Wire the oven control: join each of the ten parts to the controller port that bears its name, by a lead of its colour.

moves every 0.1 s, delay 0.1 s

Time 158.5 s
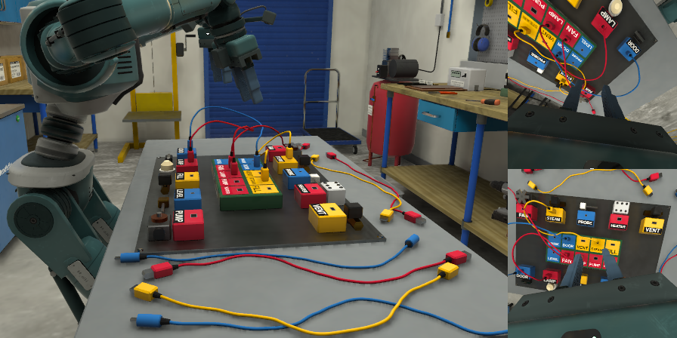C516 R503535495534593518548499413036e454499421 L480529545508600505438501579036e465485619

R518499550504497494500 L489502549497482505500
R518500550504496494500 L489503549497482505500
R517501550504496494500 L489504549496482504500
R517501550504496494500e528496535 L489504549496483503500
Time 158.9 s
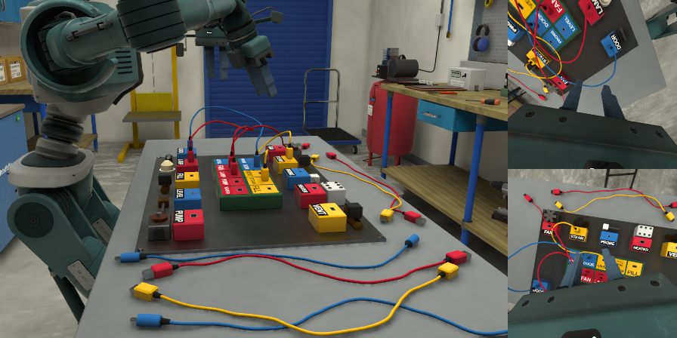C516 R510535515540589524552499415036e466497431 L476530565501600501421500562036e458488636

R518502550504496494500e525496535 L489505549496483503500
R518503550504497494500 L488505549496482503500
R518505550504497494500 L489505549496482502500
R518506549505496494500 L489506549496482501500
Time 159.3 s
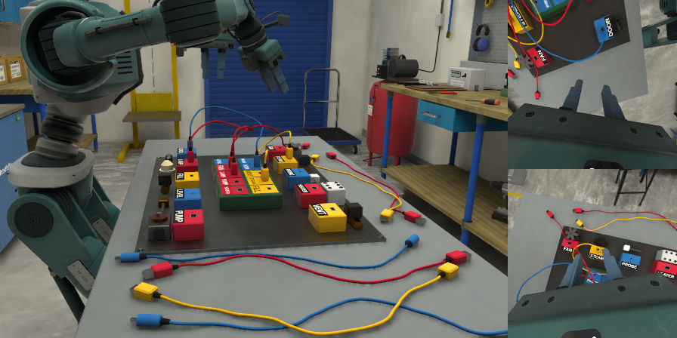C516 R519536540546583532557499418036e480497452 L470532589497600493406500535036e437496661

R518508549505496495500 L489506548497482501500
R518510548505497495500 L489506548497482501500
R518511548505497494500 L489506549497482501500
R518513548504496494500e509509539 L489506549497482501500
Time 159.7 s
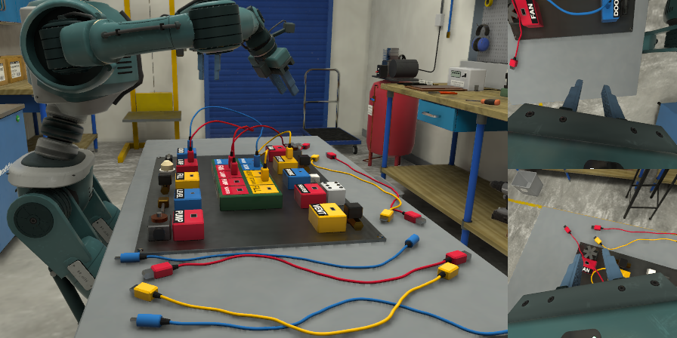C516 R526539559550577539561500421036e485500464 L466535608499599487401500511036e420501671

R517515547504496495500 L490506549497482500500
R517518546505497495500 L490506549497482500500
R517522544505497494500 L490505548497482499500
R517526542505497494500 L490506545497482499500
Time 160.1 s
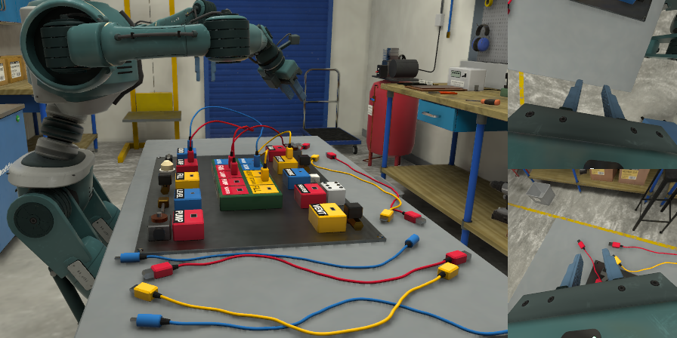C516 R533546581553571547566500425036e488506482 L461537630503598482401500483036e397505675

R516532538505497495500 L491505540497482499500
R514536534505497495500 L493504533498483499500
R511539526505497495500 L496503518499490500500
R508540518505496495500 L499501505500497500500
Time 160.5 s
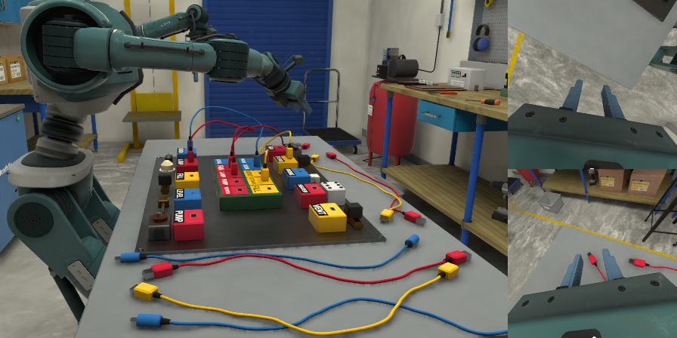C516 R539559598556563554570500428036e487517498 L457539648510597479410500457036e381507674

R506537509505496495500
R504529503505497495500e494522501
R502517499
R500506499501500499500
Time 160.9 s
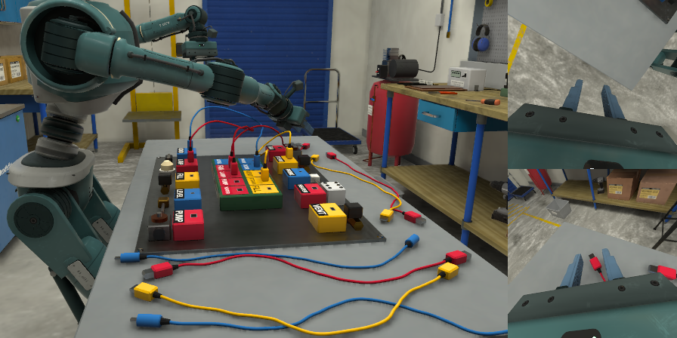C516 R542576604557554562574500433036e483529502 L457540649511597479411500455036e380507674

hold
hold
hold
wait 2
R503510502
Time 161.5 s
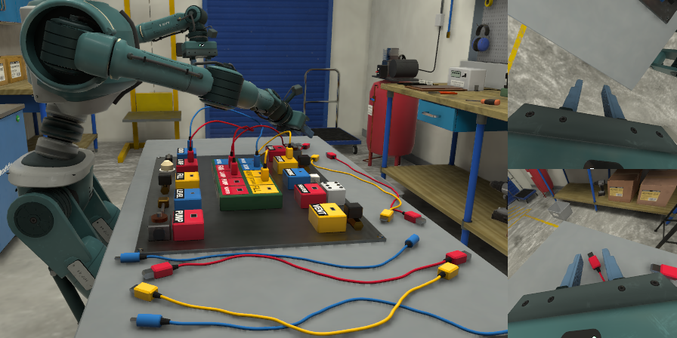C516 R542576604557553563574500433036e483530502 L457540649511597479411500455036e380507674

R505519505
R503520505
R501515502
R500510501
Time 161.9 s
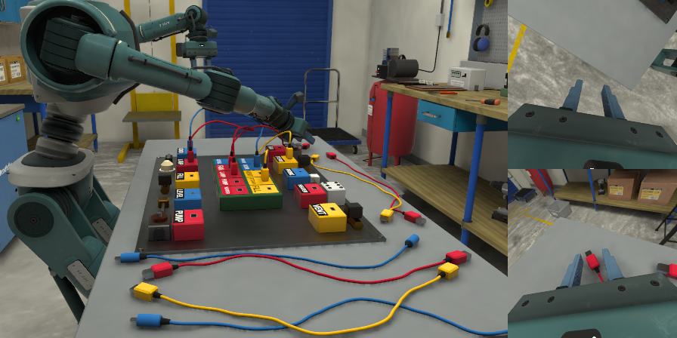C516 R543582606557553562574500433036e481533506 L457540649511597479411500455036e380507674

R500506500
hold
hold
hold
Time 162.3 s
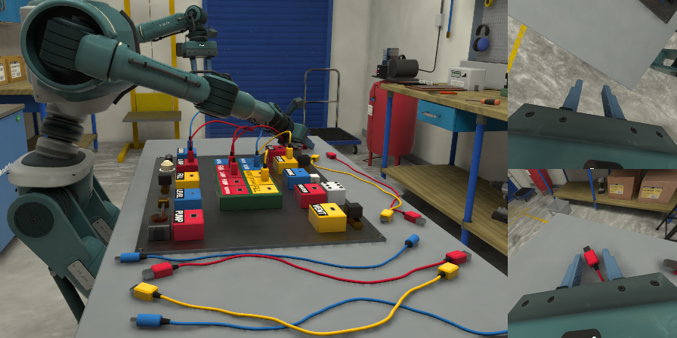C516 R543585606557553563574500433036e480535507 L457540649511597479411500455036e380507674

R501500500500501500464
hold
hold
hold
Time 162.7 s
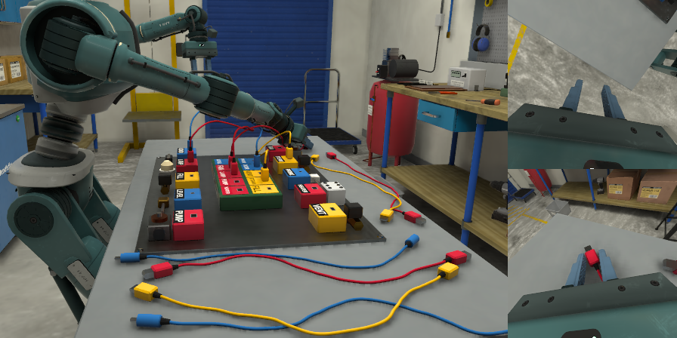C516 R543585606558553562573500432019e480535507 L457540649511597479411500455036e380507674

hold
hold
hold
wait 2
R499495500497494502500
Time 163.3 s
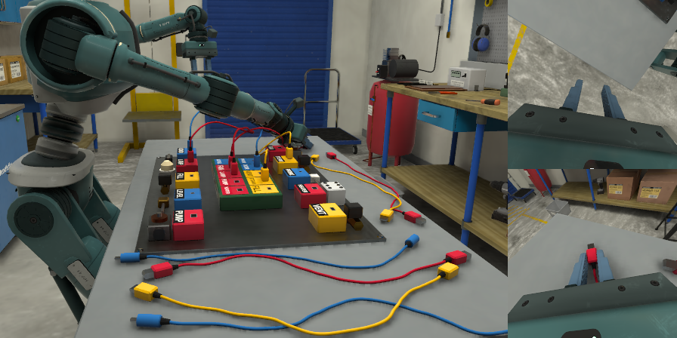C516 R543585606558553562573500432018e480535507 L457540649511597479411500455036e380507674

R499490500494489504500e508479500
R501486499493487505500e506482500
R500484499493486505500e504485502
R498479500493485505500e502487504
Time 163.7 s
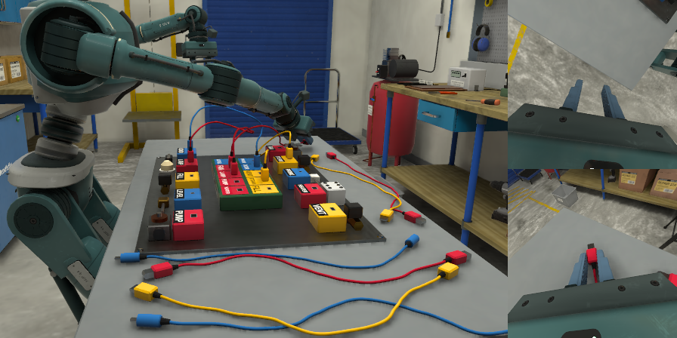C516 R544580605542563565584499446018e483527507 L457540649511597479411500455036e380508674

R496475499492484505500
R496471497491483504500
R495469495491483504500
R493469493490483503500
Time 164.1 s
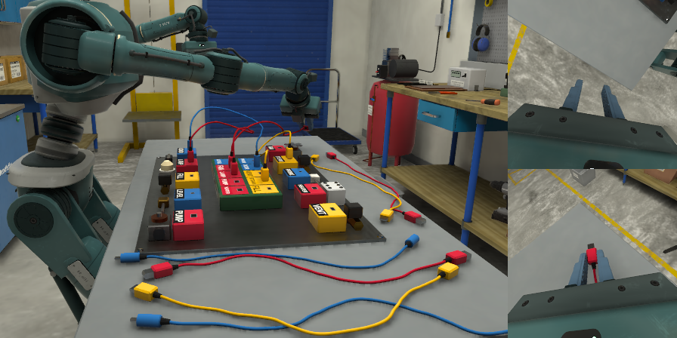C516 R542567604521574564595500468018e483520511 L457540649511597479411500455036e380508674

R492469490490483502500
R492470487490483502500
R490471485490484501500
R488473483490484500500
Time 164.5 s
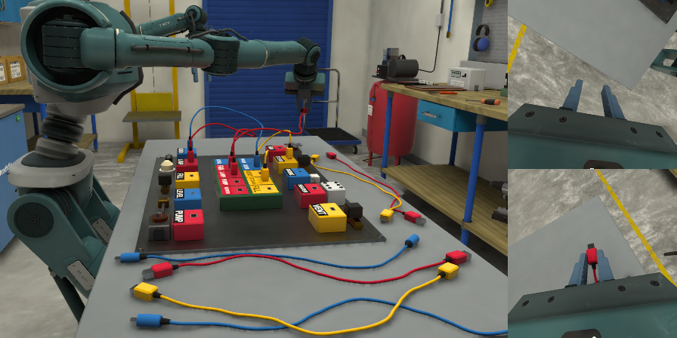C516 R539555599505582556600500490018e482513516 L457540649511597479411500455036e380508674

R488475480490484500500
R487478479489484500500
R486482478489484499500
R485486476490484498500
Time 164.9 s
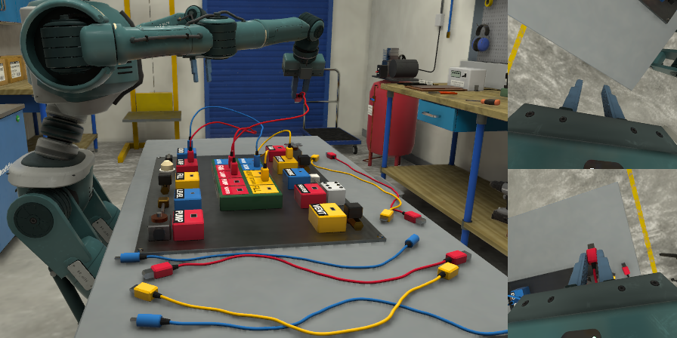C516 R532544590493591540598500518018e481502518 L457540649511597479411500455036e380508674

R485490475490484497500
R486493475490484497500
R486498476491484497500
R486502478491484496500
